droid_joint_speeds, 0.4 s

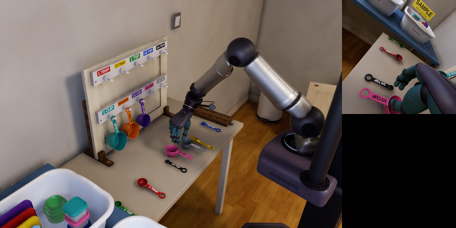R joints -30 49 -31 97 -103 -69 44, 500 196 107, -1 10 -99, -6 99 10, 26, tips 15 26 125, 23 67 125, 7 68 126, -10 40 66, -21 39 59. Torso joints 650. Base. Camera -231 987 904, 60 -60 -52, -70 -71 1

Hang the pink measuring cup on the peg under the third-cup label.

[-0.05, 0.11, 0.00, -0.07, -0.09, 0.04, -0.04, 0.72, 0.000, 0.000, 0.000, 0.000, 0.000, 0.000, 0.000, 0.000, 0.000, 0.000, 0.000, 0.000, 0.000, 0.000, 0.000, 0.000, 0.000, 0.000, 0.000]
